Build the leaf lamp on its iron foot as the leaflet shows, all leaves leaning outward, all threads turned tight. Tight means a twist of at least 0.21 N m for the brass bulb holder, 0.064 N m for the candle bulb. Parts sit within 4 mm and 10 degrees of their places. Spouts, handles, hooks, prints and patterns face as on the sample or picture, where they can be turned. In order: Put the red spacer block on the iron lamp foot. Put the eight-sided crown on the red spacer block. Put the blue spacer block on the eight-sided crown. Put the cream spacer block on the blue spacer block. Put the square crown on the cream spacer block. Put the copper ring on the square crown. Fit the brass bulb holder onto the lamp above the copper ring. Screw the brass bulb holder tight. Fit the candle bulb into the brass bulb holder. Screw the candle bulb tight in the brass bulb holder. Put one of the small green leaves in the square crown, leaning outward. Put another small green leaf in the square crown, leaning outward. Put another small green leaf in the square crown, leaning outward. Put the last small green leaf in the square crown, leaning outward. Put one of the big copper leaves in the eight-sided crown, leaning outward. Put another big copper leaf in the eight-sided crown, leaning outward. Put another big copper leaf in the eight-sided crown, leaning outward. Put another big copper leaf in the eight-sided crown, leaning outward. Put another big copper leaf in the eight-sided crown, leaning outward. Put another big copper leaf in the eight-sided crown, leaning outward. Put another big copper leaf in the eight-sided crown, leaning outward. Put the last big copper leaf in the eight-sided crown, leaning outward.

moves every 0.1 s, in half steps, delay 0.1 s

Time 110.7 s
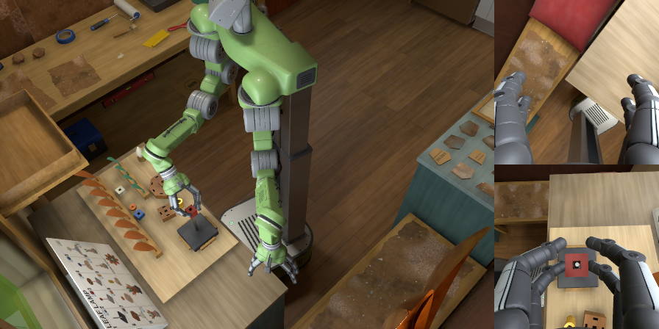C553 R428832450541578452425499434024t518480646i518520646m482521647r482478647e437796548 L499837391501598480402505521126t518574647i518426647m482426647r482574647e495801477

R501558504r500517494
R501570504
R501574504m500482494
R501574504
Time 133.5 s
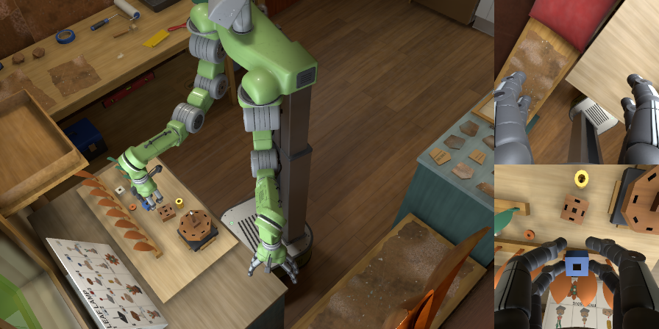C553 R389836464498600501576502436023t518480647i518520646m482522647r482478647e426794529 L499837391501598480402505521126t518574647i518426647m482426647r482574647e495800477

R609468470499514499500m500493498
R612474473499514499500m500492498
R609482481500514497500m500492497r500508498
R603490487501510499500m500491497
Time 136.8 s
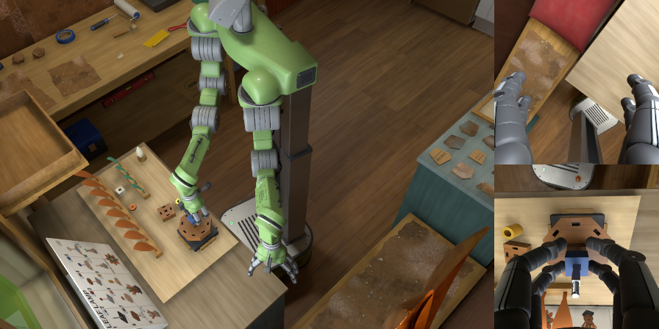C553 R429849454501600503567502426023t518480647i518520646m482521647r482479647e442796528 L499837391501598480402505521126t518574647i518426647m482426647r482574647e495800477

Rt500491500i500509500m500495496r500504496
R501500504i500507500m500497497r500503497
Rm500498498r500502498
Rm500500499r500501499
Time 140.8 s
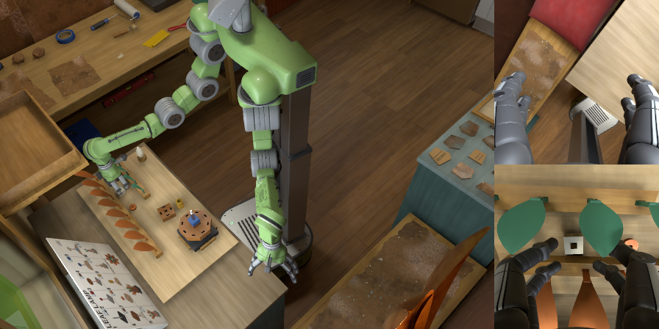C553 R339867503501600501571500429046t518469647i518531647m482531646r482469646e404801544 L499837391501598480402505521126t518574647i518426647m482426647r482574647e495800477

hold
hold
hold
hold
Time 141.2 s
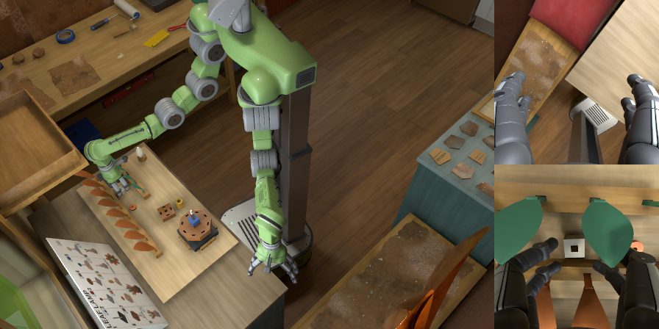C553 R339869503501600501571500429046t518469647i518531647m482531646r482469646e404802544 L499837391501598480402505521126t518574647i518426647m482426647r482574647e495800477

R500500500
R501500499
hold
hold
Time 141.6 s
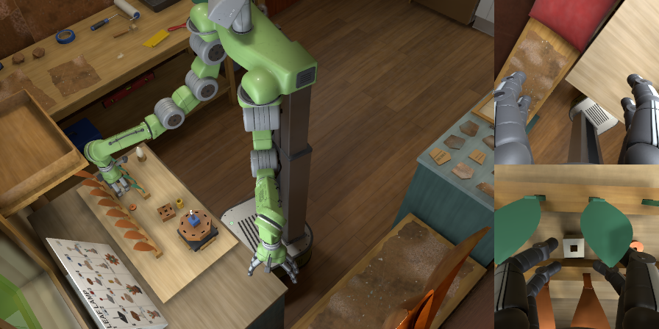C553 R339869503501600501571500429046t518469647i518531647m482531646r482469646e404802544 L499837391501598480402505521126t518574647i518426647m482426647r482574647e495800477

hold
R504510510506500494500
R506524514511500489500
R504526516513500487500
R504520510511500489500
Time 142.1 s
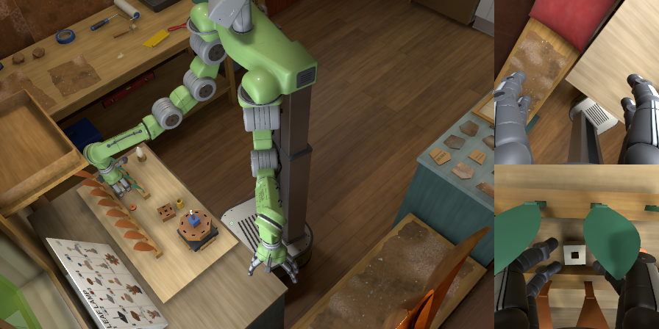C553 R340872505506600506571500429046t518469647i518531647m482531646r482469646e402800542 L499837391501598480402505521126t518574647i518426647m482426647r482574647e495800477

R503510506
hold
hold
Rt500503500i500497500m500497500r500502500
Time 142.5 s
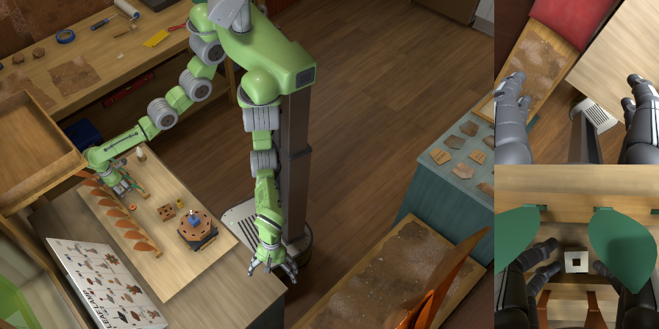C553 R340874506510599510571500429046t518469647i518531647m482531646r482469646e398798540 L499837391501598480402505521126t518574647i518426647m482426647r482574647e495800477

Rt500509500i500492500m500492500r500508500
Rt500503500i500497500m500497500r500503500
Rt500510497i500486496m500486496r500514496
Rt500504500i500497500m500497500r500503500
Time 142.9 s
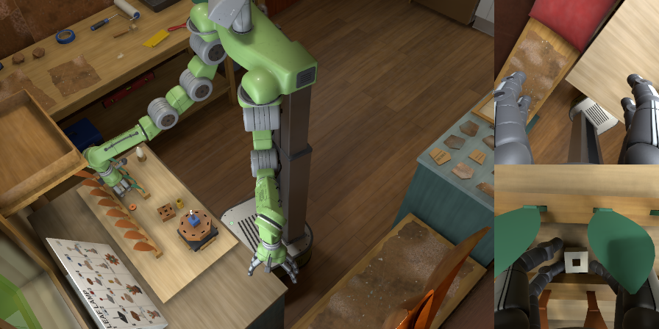C553 R341874506510599510571500429036t518475647i518526647m482526646r482474646e399798540 L499837391501598480402505521126t518574647i518426647m482426647r482574647e495800477

Rt500504501i500496501m500497501r500503501
Rt500501500i500497500m500495500r500505500
Rt500510496i500484494m500482494r500518494
Rt500518491i500474487m500472487r500528487
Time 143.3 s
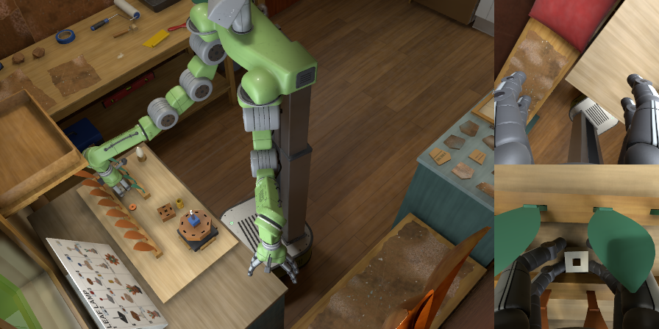C553 R340874506510599510571500429023t518480646i518519646m482522647r482478646e399798540 L499837391501598480402505521126t518574647i518426647m482426647r482574647e495800477

R500490500496500504500t500514494i500480491m500475489r500525489
R499482496492500509500t500491504i500512506m500499501r500501501
R500478494489500511500i500517508r500501501
R500478494489500511500m500498501r500502501
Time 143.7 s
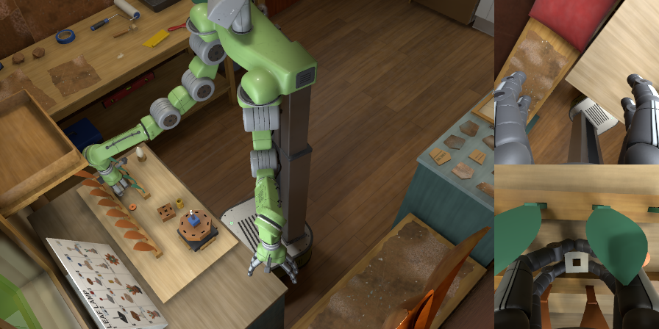C553 R340872505506600506571500429006t518487644i518509643m482522647r482478646e401799541 L499837391501598480402505521126t518574647i518426647m482426647r482574647e495800477

R500476497492498509500
R500470500494496506500r500504500
R500462500496494504500m500496499r500505499
R500454497496490504500m500495499
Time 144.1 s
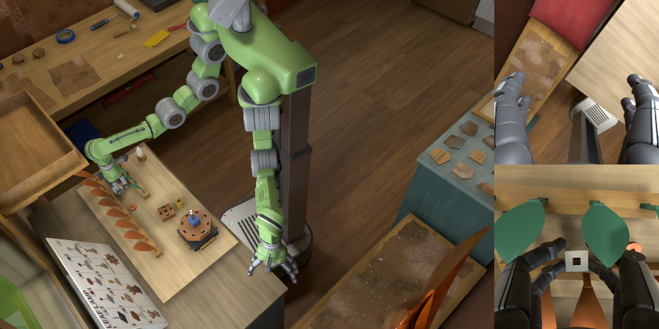C553 R340867504500600501572500431024t518480646i518520646m482523648r482477648e405802544 L499837391501598480402505521126t518574647i518426647m482426647r482574647e495800477

R506446491497486506500r500505498
R511440483497484506500m500494498r500506498
R524432470496480507500
R538424459497474508500m500493498r500506499
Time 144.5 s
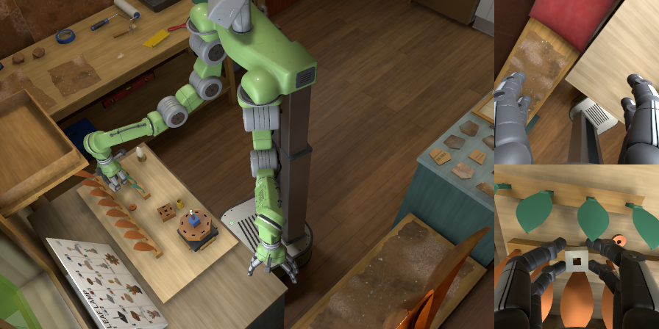C553 R341856501496600498578502438024t518480647i518520646m482522648r482478647e407801545 L499837391501598480402505521126t518574647i518426647m482426647r482574647e495800477

R554424454499468507500m500493498r500507498
R568430454501464504500
R579442457504462501500m500492497
R586452456506460500500r500508498
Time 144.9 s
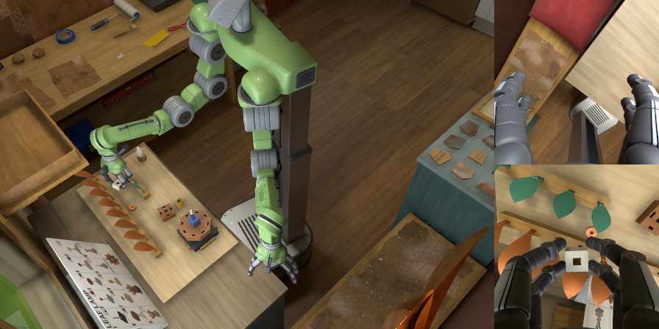C553 R352841492492600496590506457024t518480647i518520646m482522647r482478647e413798543 L499837391501598480402505521126t518574647i518426647m482426647r482574647e495800477

R587464454507460499500m500491497
R592472453507462499500
R593476451508462497500r500509497
R595478453508462497500
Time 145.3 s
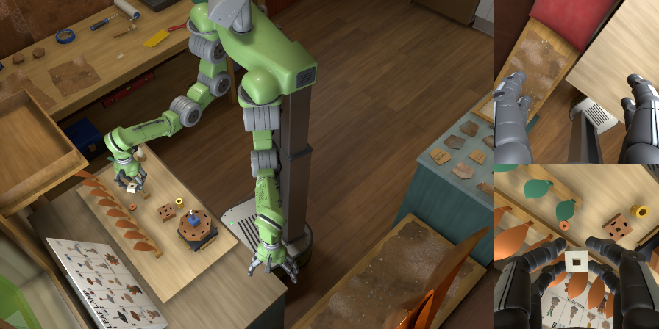C553 R370834482492600499598508484024t518480647i518520646m482522647r482478647e421796539 L499837391501598480402505521126t518574647i518426647m482426647r482574647e495800477

R595478453508462497500m500490497r500510497
R595482456508462497500
R593482454507462496500r500510497
R593482454506462497500m500489497
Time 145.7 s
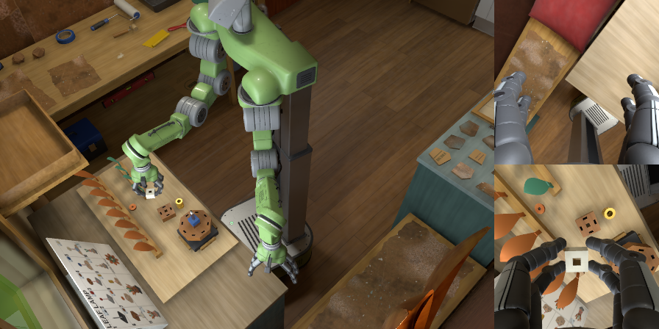C553 R389830472493600503599507512024t518480647i518520646m482522647r482478647e428792535 L499837391501598480402505521126t518574647i518426647m482426647r482574647e495800477

R592482456507462499500r500511497
R590484457507462499500
R587488460508462497500m500488497
R585494460508464497500r500512496
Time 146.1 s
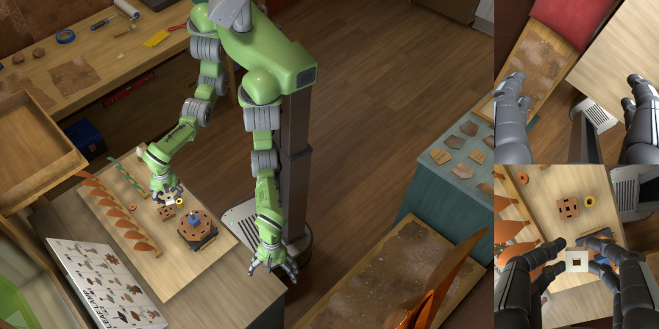C553 R408826462493600507592504538024t518480647i518520646m482522647r482478647e434787529 L499837391501598480402505521126t518574647i518426647m482426647r482574647e495800477

R576500463507464499500
R565508469507466499500
R545510480504472499500m500487496
R527508490503480500500r500513496
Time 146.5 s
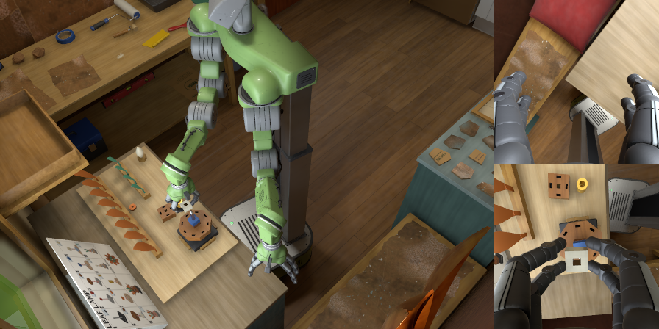C553 R423827455491599511580500560024t518480647i518520646m482522647r482478647e440784523 L499837391501598480402505521126t518574647i518426647m482426647r482574647e495800477

R510504499501490499500
R503500503m500486496
hold
Rr500514495
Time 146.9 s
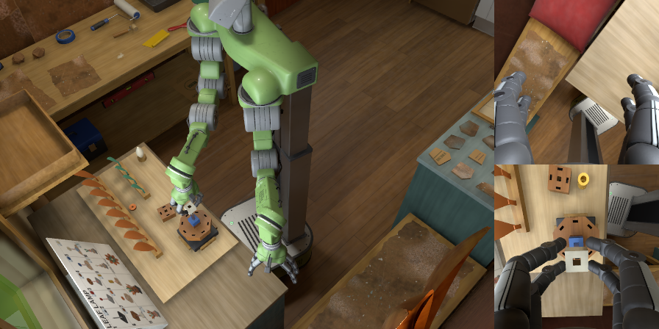C553 R425828454491599512576499565024t518480647i518520646m482522647r482478647e441785521 L499837391501598480402505521126t518574647i518426647m482426647r482574647e495800477

Rm500486495
Rm500485495
R503502500501500504500
R503508500503498506500r500515495
R503514500
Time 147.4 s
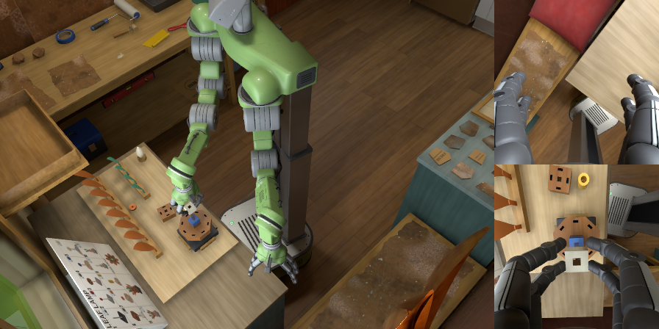C553 R425829453490599512576500565024t518480647i518520646m482521647r482479647e442785521 L499837391501598480402505521126t518574647i518426647m482426647r482574647e495800477

R501516501e499504499
R500518503m500484494e499502501
R500520506r500516495e499504501
R500522506e499508501
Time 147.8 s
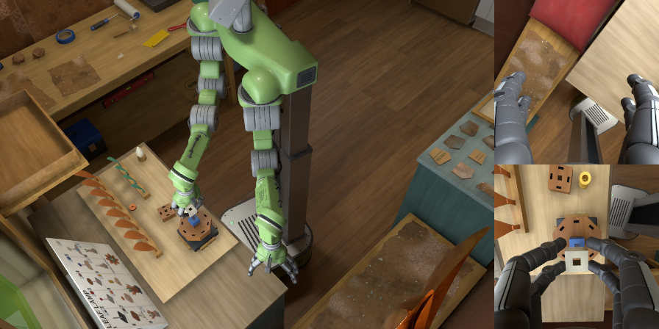C553 R425832453489599513575500566024t518480647i518520646m482521647r482479647e442786520 L499837391501598480402505521126t518574647i518426647m482426647r482574647e495800477

R501518504m500484494e500506500
hold
Rm500483494r500517495
hold
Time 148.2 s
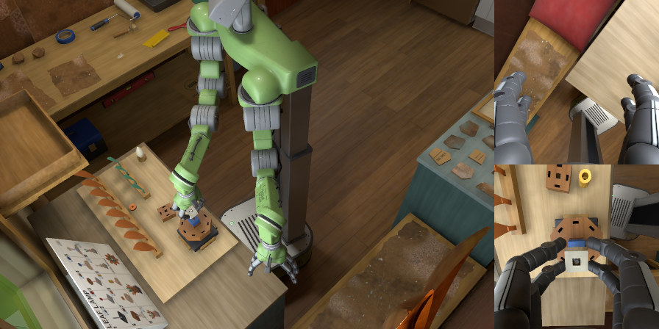C553 R425835453489599513575500566024t518480647i518520646m482521647r482478647e442787521 L499837391501598480402505521126t518574647i518426647m482426647r482574647e495800477

Rr500518494
hold
hold
hold
Rr500519493
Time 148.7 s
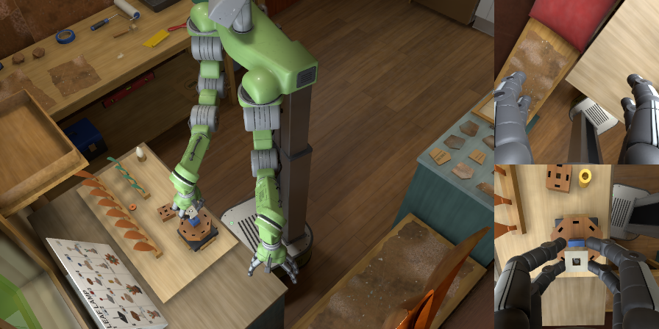C553 R425835453489599513575500566024t518480647i518520646m482521647r482478647e442787521 L499837391501598480402505521126t518574647i518426647m482426647r482574647e495800477

Rm500482494
hold
Rr500519493
hold
R499510504r500520493
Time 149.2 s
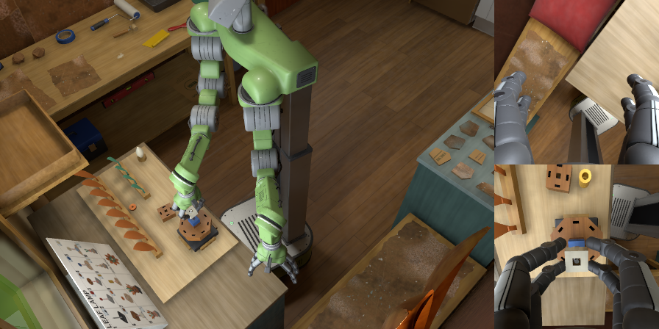C553 R425835453489599513575500566024t518480647i518520646m482521647r482479647e442787521 L499837391501598480402505521126t518574647i518426647m482426647r482574647e495800477

R499532504
R501546504m500481493
R503544503
R501530501t500494500i500506500m500487494r500514494
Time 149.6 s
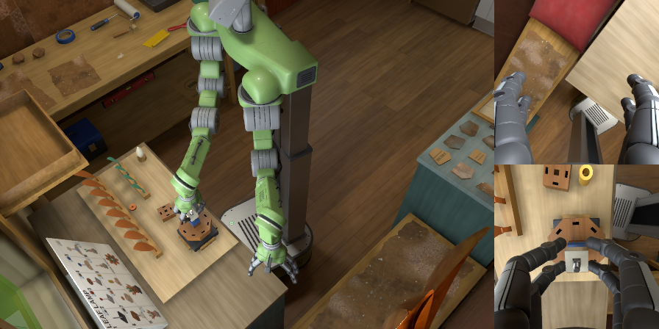C553 R425842454489599513575500566024t518480647i518520646m482521647r482479647e442790521 L499837391501598480402505521126t518574647i518426647m482426647r482574647e495800477

R500516503t500491500i500510500m500492495r500509495
Rm500493495r500508495
Rm500494497r500506496
Ri500502500m500495498r500505497
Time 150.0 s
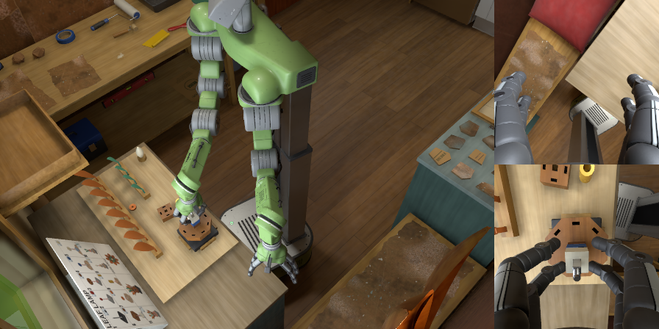C553 R425845454489599513575500566041t518471647i518528646m482522645r482479645e442793522 L499837391501598480402505521126t518574647i518426647m482426647r482574647e495800477

Rm500497499r500503498
Rm500498499r500502499
Rm500499500r500501500
Rm500501500r500499500
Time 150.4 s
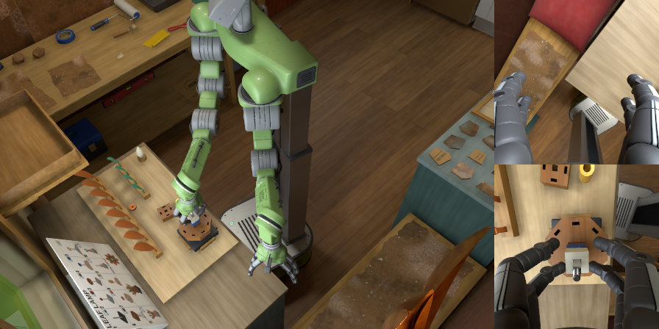C553 R425845454489599513575500566043t518471647i518529646m482523645r482478644e442793522 L499837391501598480402505521126t518574647i518426647m482426647r482574647e495800477

Rr500498501
Rm500502500r500497501
R501482504m500504501r500496502
R501452504500502500500m500505502r500495502
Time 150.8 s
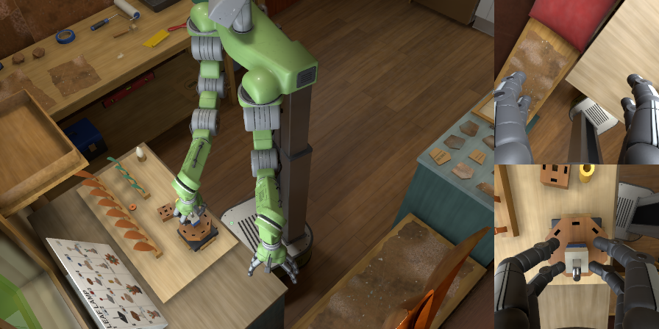C553 R425845454489599513575500566043t518471647i518529646m482525645r482475645e442793522 L499837391501598480402505521126t518574647i518426647m482426647r482574647e495800477

R499432504499512501500
R493428507496524501500
R485440513493534501500t500495500i500505500m500506500r500493500
R480458517493540501500t500489500i500511500m500512500r500488500
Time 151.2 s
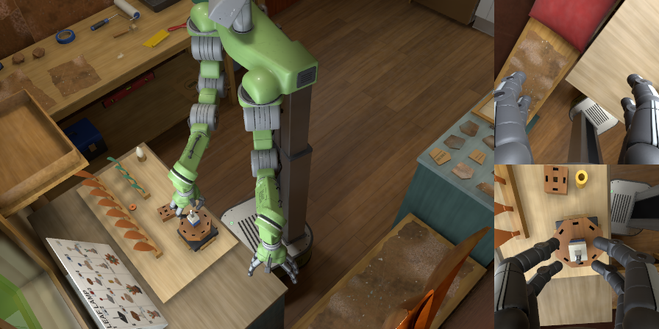C553 R424832454489599512582502557043t518471647i518530646m482529647r482471647e442786522 L499837391501598480402505521126t518574647i518426647m482426647r482574647e495800477

R477476520496540501500t500486500i500514500m500514500r500486500
R475488520496540501500
R473496521493540501500r500494500
R473506521493540501500
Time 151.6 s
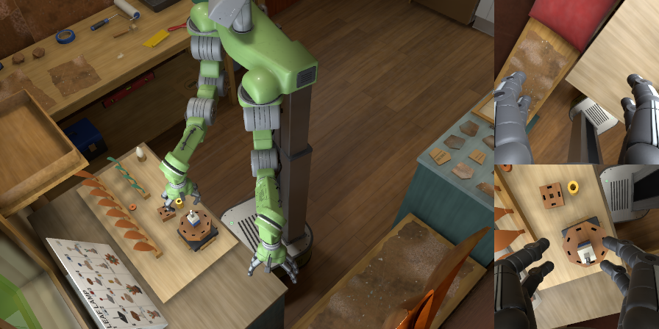C553 R419828457492599510595505531070t518457647i518543647m482542647r482458647e440782525 L499837391501598480402505521126t518574647i518426647m482426647r482574647e495800477

R472510523493538501500
R472514523494538500500
R470518524496538501500
R469520523496540501500
